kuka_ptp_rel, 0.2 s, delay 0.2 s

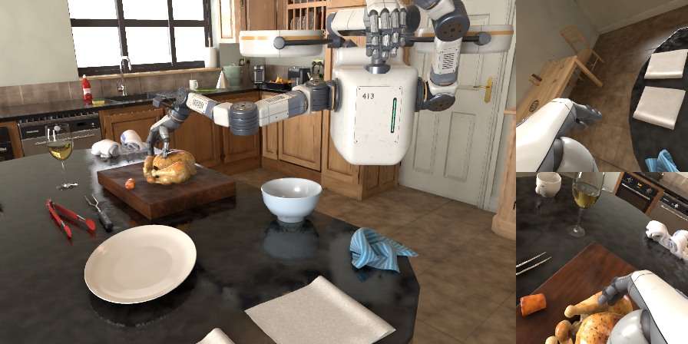R joints 76 46 91 88 -62 -65 -6, 57 -713 145, 22 -13 -97, -58 -82 -2, 64, tips 18 8 124, 21 83 125, 4 91 125, -16 134 108, -36 121 88. L joints 141 -6 -90 50 102 -98 57, 433 -81 477, 0 0 -100, -100 0 0, 96, tips 15 12 123, 21 -106 124, 4 -106 125, -13 -107 122, -28 -104 102. Torso joints 647. Camera 1382 -249 511, -95 -9 -31, -9 100 -2

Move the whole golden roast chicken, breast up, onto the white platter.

R: PTP_REL {A1 -0.64, A2 0.05, A3 1.64, A4 -0.61, A5 0.41, A6 1.23, A7 -0.14}
R: GRIP(64.5)
L: PTP_REL {A1 0.04, A2 -0.43, A3 -0.02, A4 -0.47, A5 -0.01, A6 -0.07, A7 -0.10}
